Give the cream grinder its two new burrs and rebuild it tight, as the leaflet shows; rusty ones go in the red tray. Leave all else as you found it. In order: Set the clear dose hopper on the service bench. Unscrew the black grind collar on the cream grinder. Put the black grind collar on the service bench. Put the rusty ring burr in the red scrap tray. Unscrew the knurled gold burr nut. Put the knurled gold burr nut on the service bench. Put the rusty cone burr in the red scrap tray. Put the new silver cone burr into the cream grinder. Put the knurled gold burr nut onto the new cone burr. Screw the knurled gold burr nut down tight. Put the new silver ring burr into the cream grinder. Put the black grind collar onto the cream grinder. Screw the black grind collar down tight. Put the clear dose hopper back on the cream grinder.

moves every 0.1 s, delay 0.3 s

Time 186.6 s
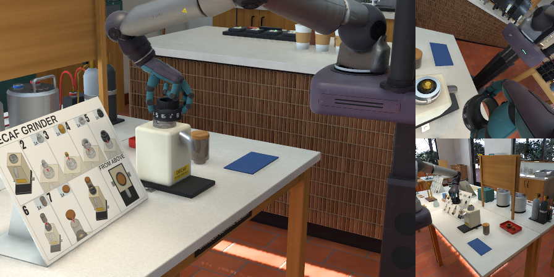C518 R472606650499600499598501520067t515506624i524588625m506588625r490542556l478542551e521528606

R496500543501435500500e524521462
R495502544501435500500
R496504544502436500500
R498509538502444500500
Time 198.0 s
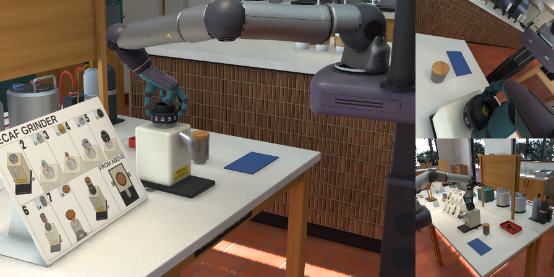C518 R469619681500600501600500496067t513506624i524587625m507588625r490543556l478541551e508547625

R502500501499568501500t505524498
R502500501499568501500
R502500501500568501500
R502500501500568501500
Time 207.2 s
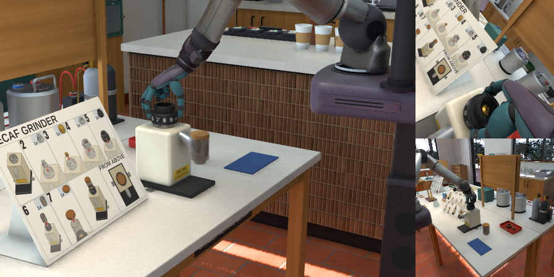C518 R468619681500600500400500500068t516505624i524588626m507589625r490543556l478542551e521513620

Rt499493500i500507500m500507500l501497503
Ri500503500r500498507l501498506
Ri500499500r500500504
Rr500500502
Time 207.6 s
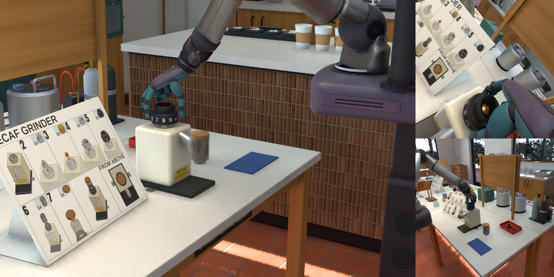C518 R469620681500600500400500504081t516499624i524595626m507594625r490542557l478541552e521513619

R501499500500499500500r500500502l500500502
R502499501500492500500
R502499501500482500500r500500502l500500502
R501499501499464500500r500500502e486510526
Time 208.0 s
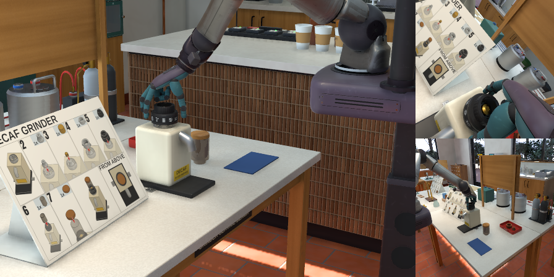C518 R469620681500600500400500504088t515495624i524598626m507598625r490541563l479539557e521513619

R501499501499449500500
R501500501499438500500
R502500501499434500500
R503499501499433499500e482527537
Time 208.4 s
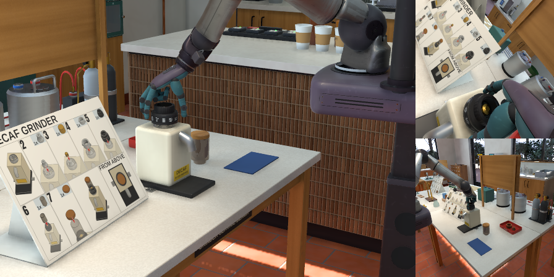C518 R469620681500600501401500485088t515495624i524598626m507598625r490541565l478539559e519514623

R503499501499433499500
R503499501499433499500
R502500501499433499500
R502500501499433499500
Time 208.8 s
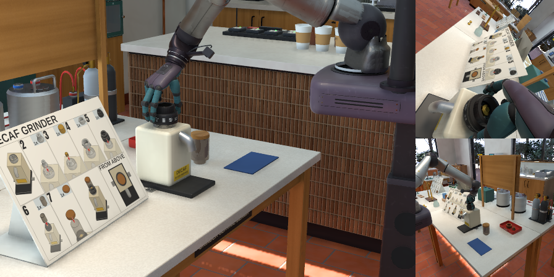C518 R468620681500600501438501422088t515495624i524598626m507598625r490541566l478539560e513521637

R501499501499433499500
R501499501499434499500
R501499501500434499500e496517494
R501499500500434500500
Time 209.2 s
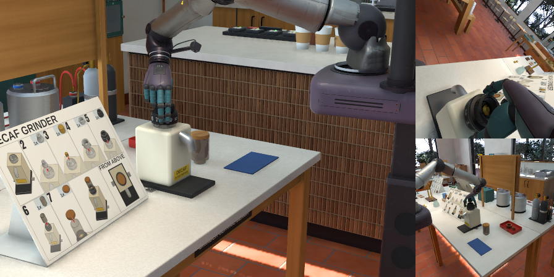C518 R469620681500600501513501401088t515495624i524598626m507598625r490541566l478539560e509531644

R501499500500434500500
R501499500500433499500
R501499500500433499500e508504450
R501499500500433499500e513501442
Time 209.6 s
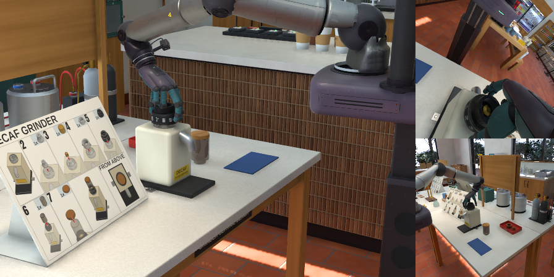C518 R469620681500600500579500439088t515495624i524598626m507598625r490541566l478539560e507537642

R501499500500433499500e519509431
R501499500501433500500e525515425
R501499500501433500500e531515426
R501497500501433501500e535503435
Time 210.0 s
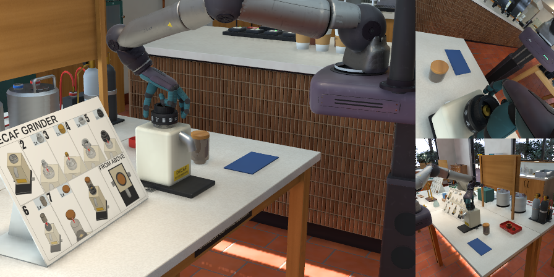C518 R469620681500600499599500513088t515495624i524598626m507598625r490541566l478539560e509538626

R501497501501433501500
R502497501501433501500
R502498501501436501500
R503498500502447501500e519460494
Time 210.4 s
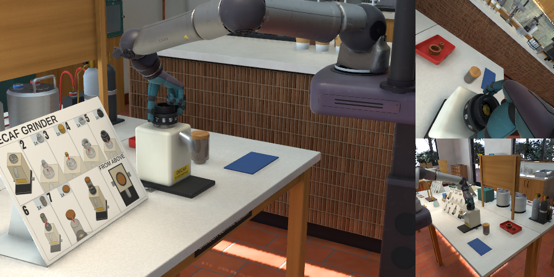C518 R469620681501600499560501580088t515495624i524598626m507598625r490541566l478539560e518541603

R502498500502462501500t500506500i500495500m500494500
R502499500501478501500t500512500i500489500m500488500
R502499501500489501500t500512500i500489500m500488500
R502499501500496501500t500501500i500501500m500499500
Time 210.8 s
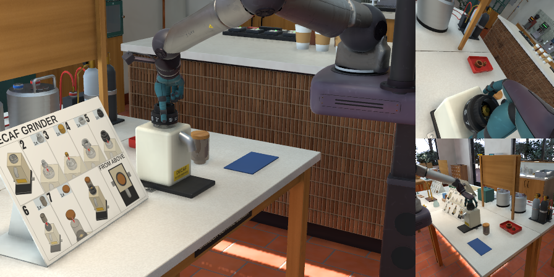C518 R468620681501600499489501599088t515495624i524598626m507598625r490541566l478539560e527529595

Rt500506500i499500500m500499500r500500499l500500499
Rt500515500i499495500m500495499r500500497l501500497
Rt500522499i499490500m500490499
Ri500491500r500500497l501501497
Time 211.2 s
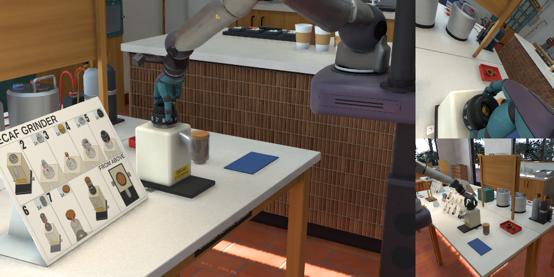C518 R469620681501600500469500595071t516503624i524589626m507589625r490541566l478539560e529522597

Rt501523498i500489500m499488499r500500497l501501497
hold
R501499501500501500500r500500497l500500498
R501499501500505500500l500500498e500513492
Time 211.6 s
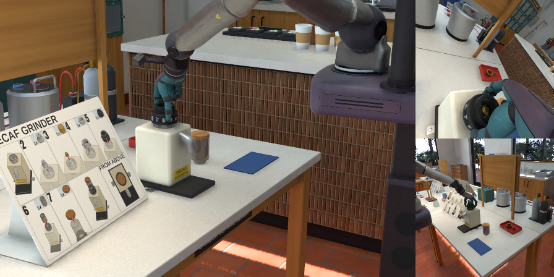C518 R469620681500600500469500595068t515505625i523588626m507588625r490541562l479540556e529522597

R501500501500513500500r500501497l500500498e499524487
R501500501500527500500
R501500501500545501500m500489499r500501498l500501498
R501500501500559501500
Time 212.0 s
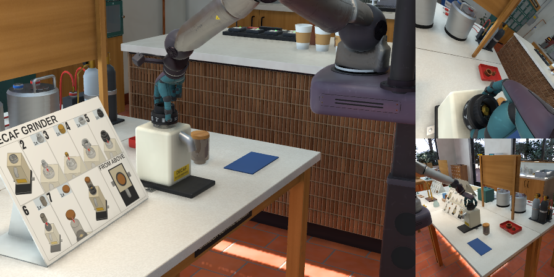C518 R469620681500600500472500596068t515505624i524588626m506588625r490541559l479540553e529523597

R502500501500566500500
R502500501500569500500r500501499l500501500
R502500501500569500500
R502500501500570500500
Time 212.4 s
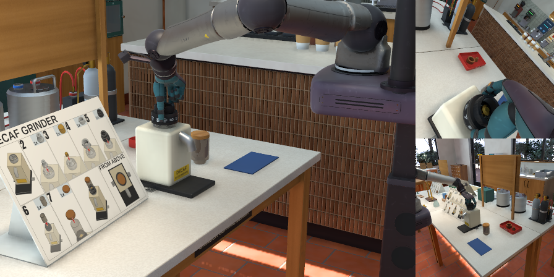C518 R468620681499600500524500597067t514506624i524588626m506588625r490542557l478541551e526539593

R502500501499569500500
R502500501499569500500
R502501501499569500500t504523498e479493569
R502501501499570500500e487478568
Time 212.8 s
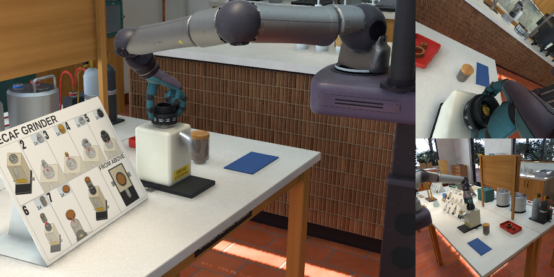C518 R468620681499600501587500549067t514506624i524588626m506588625r490542556l478542551e515548608

R502500501499570501500e492469564
R502500501499570501500
R502500501499570501500
R502500501499570501500
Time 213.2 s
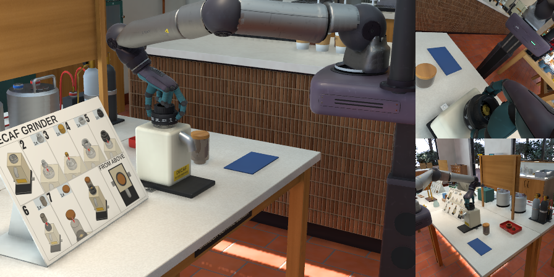C518 R469620681500600501596500471067t515506624i524588626m506588625r490542556l478542551e507546630

R502500501499570501500
R502500501500570501500
R502500501500570501500i498489500
R502500500500570501500
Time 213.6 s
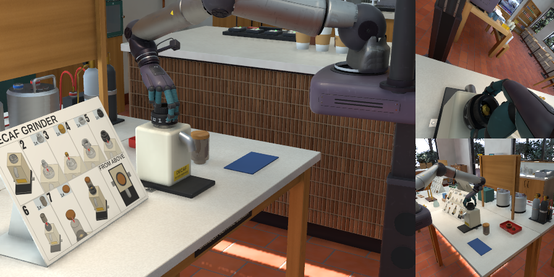C518 R468620681501600500544500410067t516506624i524588626m506588625r490542556l478542551e507537643

R502500500501570501500
R502500500501569500500
R502500500501569500500
R502500501500562500500e517480462
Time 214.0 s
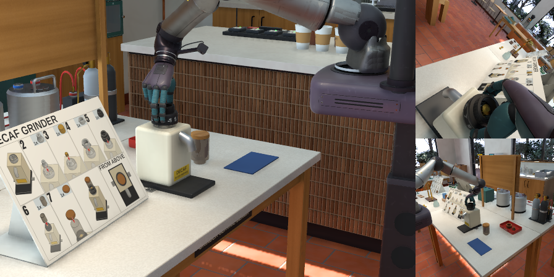C518 R468620681500600500465500406067t517506624i523588626m506588625r490542556l478542551e510527642

R503500501501549501500
R502500501501532500500
R502500501501517500500t509523499m500488498
hold
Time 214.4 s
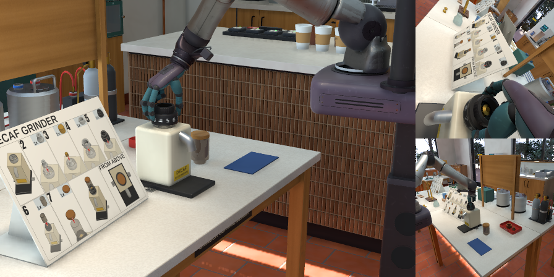C518 R468620681500600499410500457067t511506624i524588626m507588625r490542556l478542551e516517631

Rt513523499
hold
Rt513523498m498488498
Rt510517500i498491500m499491499
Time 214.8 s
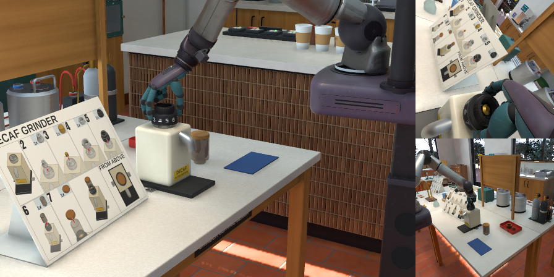C518 R468620681500600500403500475067t510506624i524588626m508588625r490542556l478542551e518515626

R502499500500502500500t503506500i499497500m500497500
R502499500500503500500t499499500i500501500m500501500
Rt499497500i500503500m500503500
Rt500495500i500505500m500504500
Rt503490500i500510500m500509500r500500503l501498502
Rt504492500i500506500m499507500r500499504l500499503
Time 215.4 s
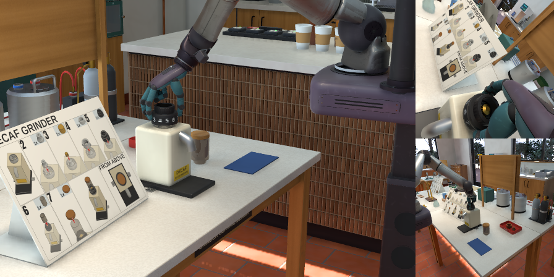C518 R469620681500600500403500476070t510505624i524590626m508590625r490542556l478542551e518515625

Rm499504500r500500505l500498506
Rt502500500i499499500m499500500r500500504
R502497500r500500503l500500503
R502491500l501500502
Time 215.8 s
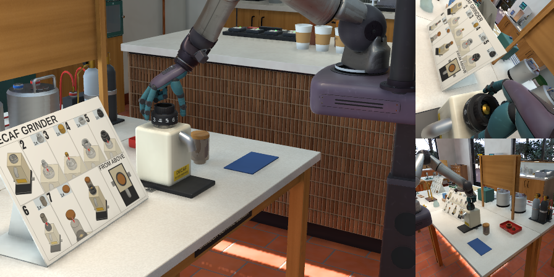C518 R469620681500600500403500477088t513495624i524599626m507598625r490542559l478540554e518515625

R502480501499501500500t501500500r500500502
R503468504498503500500
R509463511495509500500t501504501m500499500r500498502l500500501e513478502
R518466522491520499500t501511502i500496501m500495500r500499500l500500499e512478508
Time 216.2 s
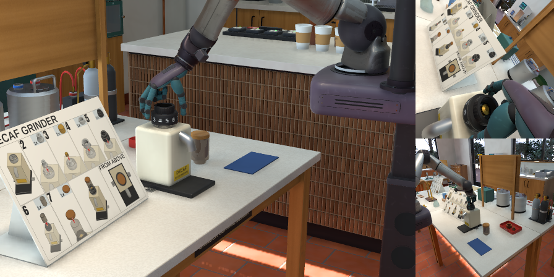C518 R469618681500600500403501477087t514496624i524598626m506598625r490542563l479539558e519514625

R528479534485531500500t500505501i500499500m500499500r500499501l500500501e505484518
R537497544480541501500t500510501i500495501m500495500r500500499l500500499e497493531
R542515549477547505500t500494499i500501499m500501500r500500501l500500501e489503540
R544530549476550508500t500493499e484513546
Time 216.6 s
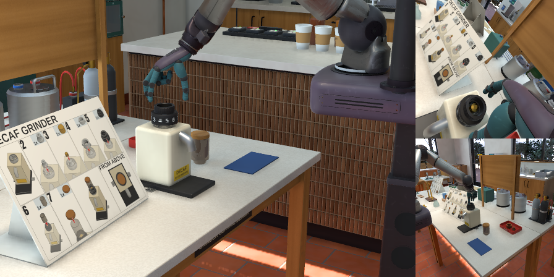C518 R472607685501600493400500492078t515502626i523596626m506595625r490541565l479539559e523507625

R545538547477551511500e481522550
R545543545479551514500e480530553
R544545543482551518500e479539553
R544547541485551520500e481546553
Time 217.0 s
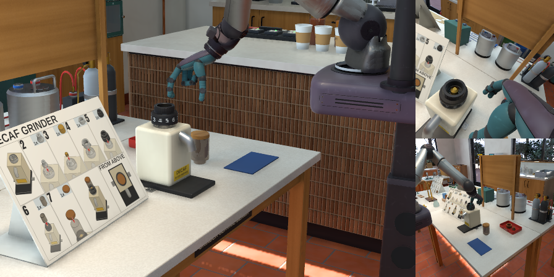C518 R485612700484594470411499545082t515499625i523596625m506596626r490541566l478539559e521507638

R541546539488550521500e484551549
R536544535492546521500e487554542
R528537528496538517500
R517528518498526512500
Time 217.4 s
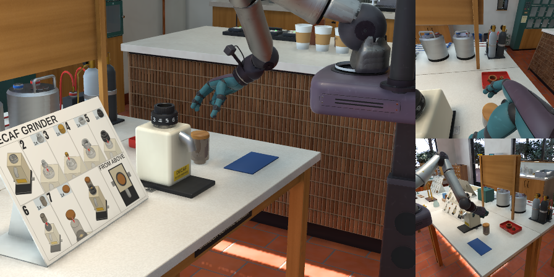C518 R498627715447580472453500588084t515497625i524597625m506596625r490541566l478539560e514519656

R508517510499515507500
hold
hold
hold
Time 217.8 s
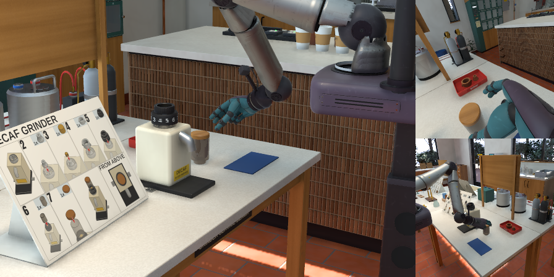C518 R506639724425566494493500600084t515497625i524597625m506596625r490541566l478539560e510534668

hold
hold
hold
R500500500
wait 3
R499504498
R497509497t500504500i500494500m500495500
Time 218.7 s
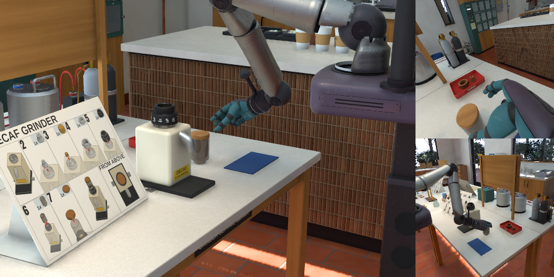C518 R505640725424565497496500600084t515497625i524597625m506596625r490541566l478539560e510537669

R490516497
R484520498
R479522498t500499500m500499500
R477521498t500504500i500497500m500497499l501500499e495514491
R480518498t500502500i500499500m500499500l501500500
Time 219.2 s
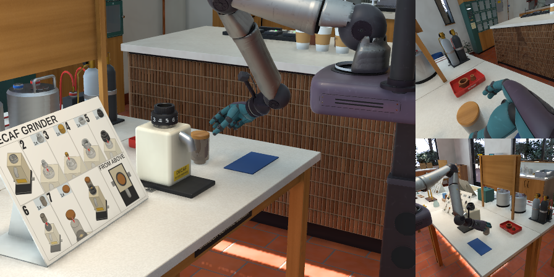C518 R504643725424565497496500600077t515501625i523592625m506592625r490541566l478539560e510539669

R484513499t500504500i500497500m500498500
R491508500i500495500m500495500
R496503500501499500500t500510499i500487500m500488500
Rt500510499m500488500
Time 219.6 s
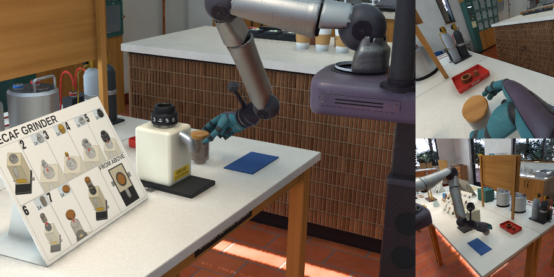C518 R496650724424565497496500600071t515503625i523589625m506590625r490541566l479539559e508544667

Rt500510500i500495500m500495500
Rt500502500
Rt500509500i500496500m500497499r500500499l500500499
Rt500515498i499492499m500493498r500500497l500500497
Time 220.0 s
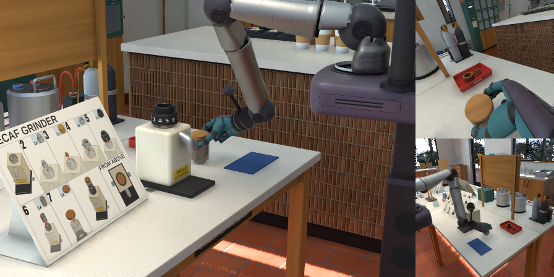C518 R494652724424565497495500600054t515510624i524579625m506580625r490541566l479539559e508545666

Rt501517498i499491499m500492498
Rt501518498i499490499m500490498r500500497l501500497
Rt501518498r500500497
Rl500500498
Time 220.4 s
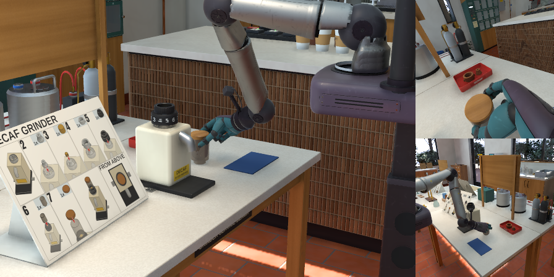C518 R494652724424565496495500600053t515512624i524579625m506580625r490541565l479539558e508545666

Rr500500497l500500498
R501497500
R501492500r499501497l500501498
R500481499
R498467496500498500500
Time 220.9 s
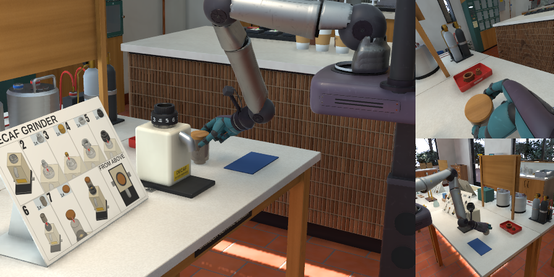C518 R494652724424565497495499600052t515512624i523578626m506579625r491540560l479539554e508545666

R496453491500496500500r500501498l500501499e507454486
R492441485500494500500e512442480
R489434479499492500500e519434475
R487429476500491501500
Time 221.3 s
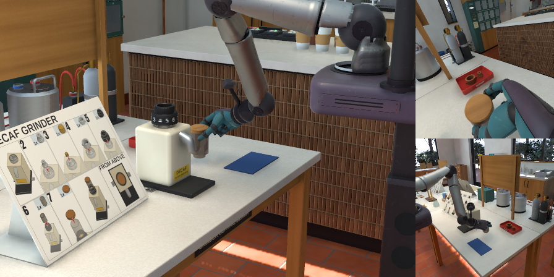C518 R493645723424565496494499600052t515512624i523578626m506579625r490541557l478540552e508540666

R486429474500491500500r500501499l500501499
R485428473500491500500e544427473
R484430470500490500500e551430472
R482433466500490501500e556436472
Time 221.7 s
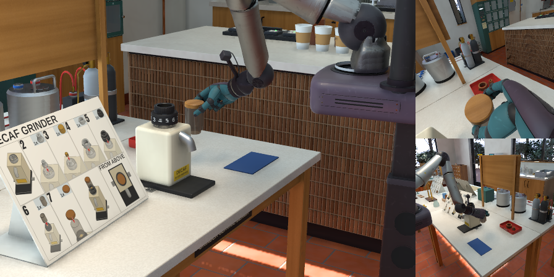C518 R489623716425565489485500599052t515512624i523578626m506579625r490542556l478541551e514519658

R478441460500490501500e557446473
R474451454500490500500e552458473
R472465450500491500500e540472474
R471480448500491500500e524486475
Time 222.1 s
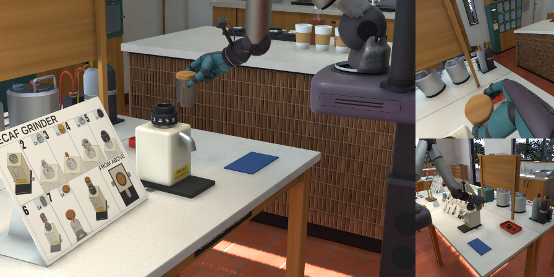C518 R483600705427565481474499597052t515512624i523578626m506579625r490543555l478542551e530494648

R476493455499493500500e509497479
R483501469499495500500e500502485
R492503483e496504492
R498502493500499501500e497503497
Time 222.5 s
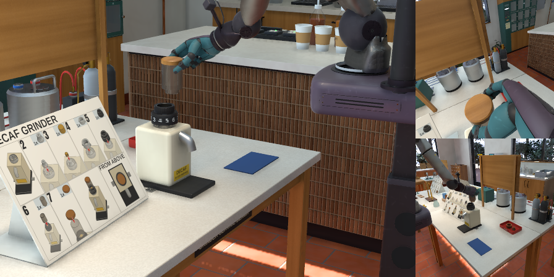C518 R473589687429565473464500593052t515512624i523578626m506579625r490543555l478542551e545483639

hold
hold
hold
hold
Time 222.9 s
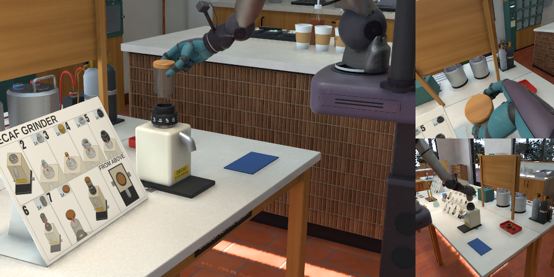C518 R470589681430565470461500592052t515512624i523578626m506579625r490543555l478542551e545483635

hold
Rt502519498
R502500502
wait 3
R501502500
R501506500
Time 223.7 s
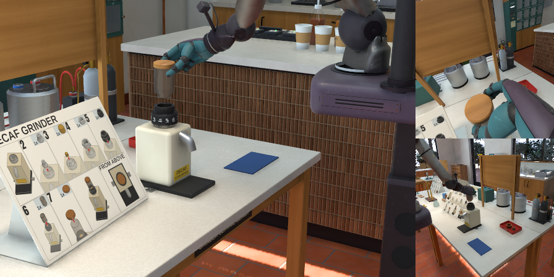C518 R470590681430565470461500592052t515512624i523578626m506579625r490543555l478542551e545484635

R501511501
R502514501
R502514501500500500500
R502513501
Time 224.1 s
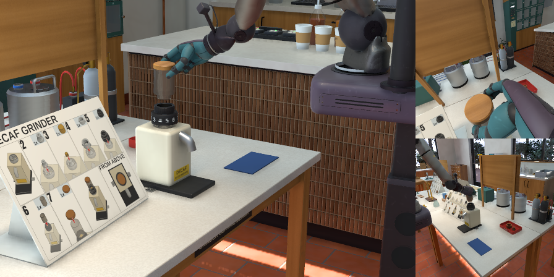C518 R470591681430565470461500592052t515512625i523578626m506579625r490543555l478542551e544484635

R501511501
R501511501
R501508500
R502507500
